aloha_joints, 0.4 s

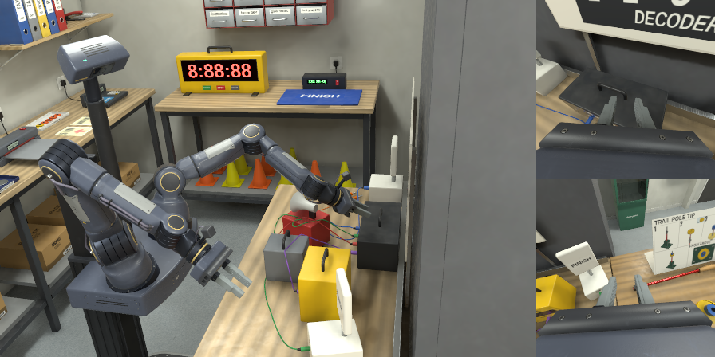R joints 53 1 38 120 75 -7 85, 506 -361 1150, 81 -14 -57, -17 -98 0, 32. L joints 28 65 47 75 51 -54 81, 745 301 996, 75 35 -57, 35 -93 -11, 32. Torso joints 587. Base. Camera 881 -1334 1957, -25 86 -45, 97 24 -8
[0.495, 1.128, 0.823, 1.308, 0.893, -0.937, 1.421, 0.29, 0.926, 0.015, 0.670, 2.101, 1.316, -0.120, 1.488, 0.29, 0.587, 0.000, 0.000, 0.000]

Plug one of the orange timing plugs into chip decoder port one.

[0.496, 1.127, 0.824, 1.309, 0.894, -0.936, 1.420, 0.29, 0.926, 0.016, 0.670, 2.101, 1.316, -0.121, 1.488, 0.29, 0.587, -0.022, 0.082, -0.001]
